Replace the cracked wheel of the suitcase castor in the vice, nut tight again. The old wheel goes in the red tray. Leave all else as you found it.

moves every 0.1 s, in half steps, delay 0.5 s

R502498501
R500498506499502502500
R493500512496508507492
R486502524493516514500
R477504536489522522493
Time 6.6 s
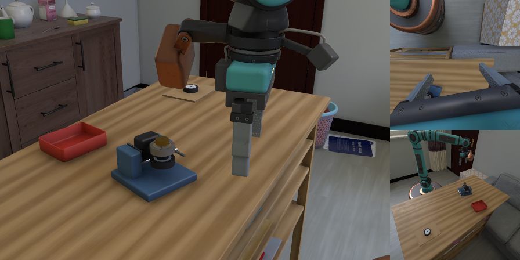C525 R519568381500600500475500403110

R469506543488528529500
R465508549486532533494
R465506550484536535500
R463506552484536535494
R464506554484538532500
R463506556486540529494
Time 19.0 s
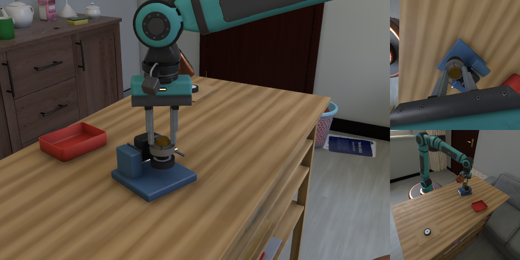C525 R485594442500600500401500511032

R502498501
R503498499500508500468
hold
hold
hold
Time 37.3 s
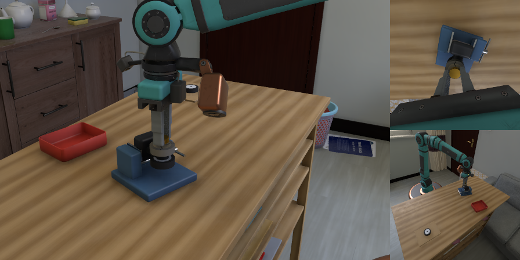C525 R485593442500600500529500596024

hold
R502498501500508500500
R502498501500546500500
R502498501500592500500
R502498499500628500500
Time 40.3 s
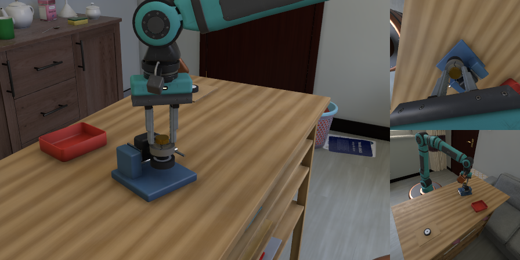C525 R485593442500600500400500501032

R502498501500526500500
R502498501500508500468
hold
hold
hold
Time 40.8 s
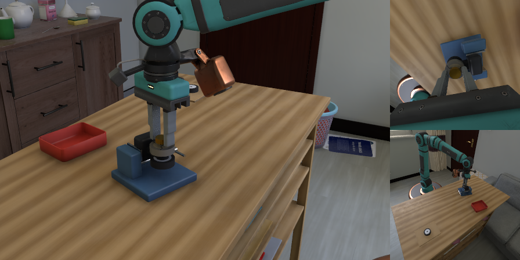C525 R485593442500600500441500581032

R502498501499492502500
R502496501499454502500
R502496501500410500500
R502496501500372500500
R503496500500356500500
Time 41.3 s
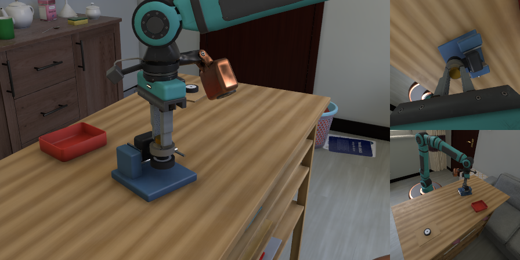C525 R485593442500600500446500584025

R503496500500348500500
R503496501500346500500
R502496501500346502500
R502496500500346502500
R502496500500346502500
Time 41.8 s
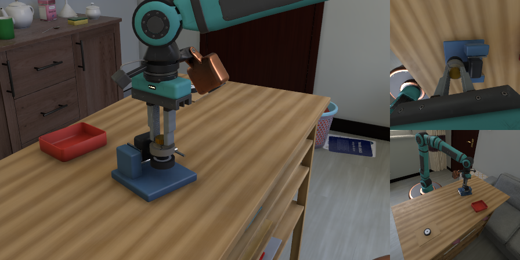C525 R485593442500600500409500542025

R502496501500346500500
R502496501500346500500
R501496501500346500500
R500496500499346503500
R500496500499346503500
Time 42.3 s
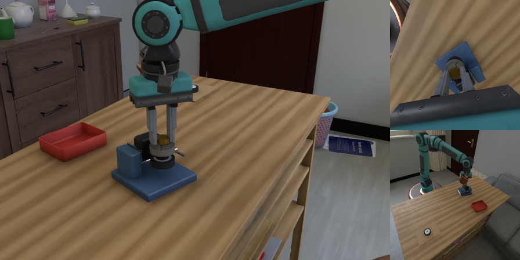C525 R485593442500600500418500443025

R500496500500346502500
R500496500500346502500
R500496500499346502500
R500496500499346502500
R500496500500346500500
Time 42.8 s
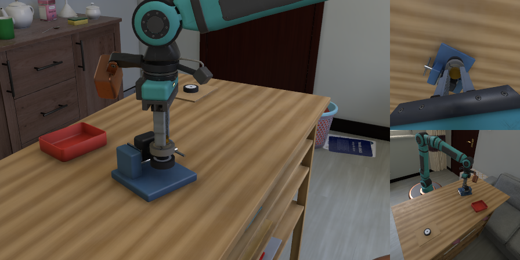C525 R485593442500600500508500400025

R502496499500346500500
R502496499500346500500
R502496500500352500500
R502492500500392500500
R502490500500436500500
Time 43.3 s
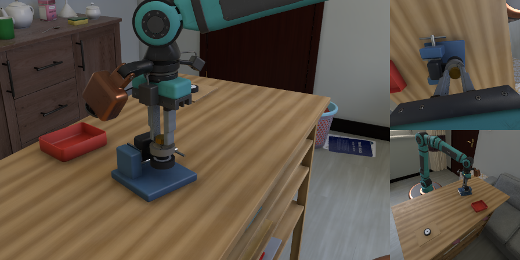C525 R485593442500600500590500456025

R502490501
R502492501
hold
hold
hold
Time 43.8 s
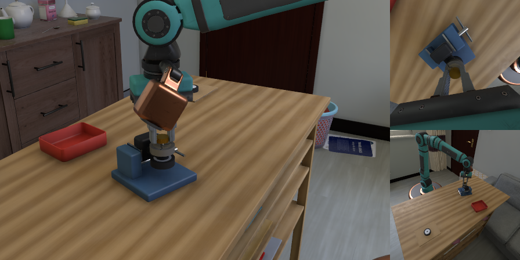C525 R485593442500600500592500539025

R492486503500504500500
R479476507500510500500
R463474513500520500500
R450482519500530500500
R439490521500540500500
R429496524500546500500
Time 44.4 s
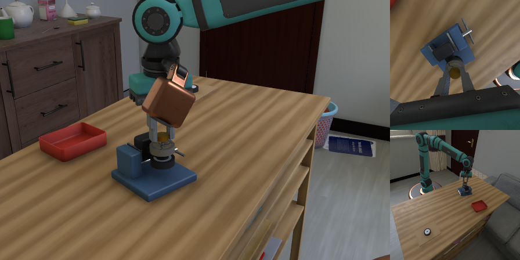C525 R485592442500600500590500543025

R420500527499550502500
R414506530500552502500
R416516530500552500500
R419526528500552500500
R427540526500552500500
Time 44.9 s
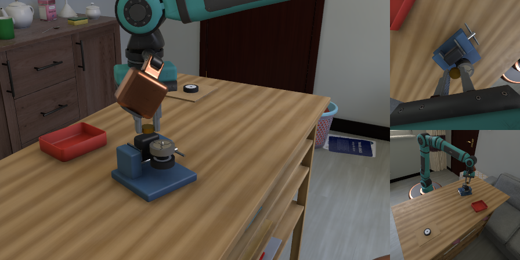C525 R475589446500600500597500524025

R435550523500552502500
R446558518500552502500
R456562516500552502500
R464570514501552502500
R472574512500550500500
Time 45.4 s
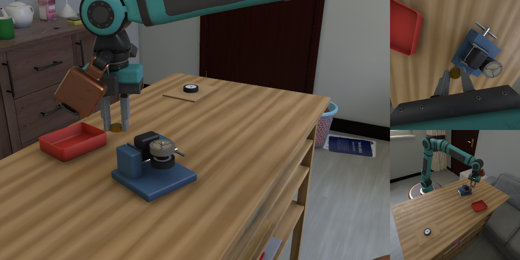C525 R459593451501600500599499489025

R478574509500544500500
R485568505500536500500
R492556502
R498544501
R500526500
